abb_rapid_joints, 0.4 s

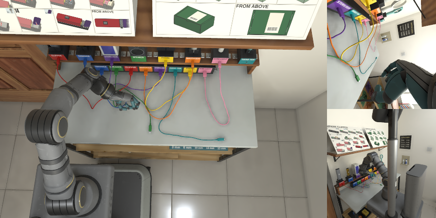R joints -2 37 -6 102 132 -78 -74, 395 -162 137, -48 -21 -85, 1 -97 23, 14, tips 14 21 91, 14 59 92, 6 36 62. Torso joints 578. Base. Camera 95 -307 1145, 29 1 -96, 2 -100 0
MoveAbsJ [-2.3,36.8,-6.0,102.0,131.7,-77.7,-73.8], vmax, fine, tool0;
g_MoveTo 14.0;
Set_thumb [13.8,20.8,90.9];
Set_index [14.0,58.6,92.0];
Set_middle [5.6,36.1,62.1];
Set_torso [577.9];
Set_base [0.0,0.0,0.0];

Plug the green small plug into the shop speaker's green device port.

MoveAbsJ [9.9,52.4,-7.6,91.2,135.7,-73.5,-93.2], vmax, fine, tool0;
g_MoveTo 14.1;
Set_thumb [13.7,20.5,91.0];
Set_index [13.7,59.3,91.9];
Set_middle [5.7,36.1,61.7];
Set_torso [579.0];
Set_base [-0.1,0.0,0.0];
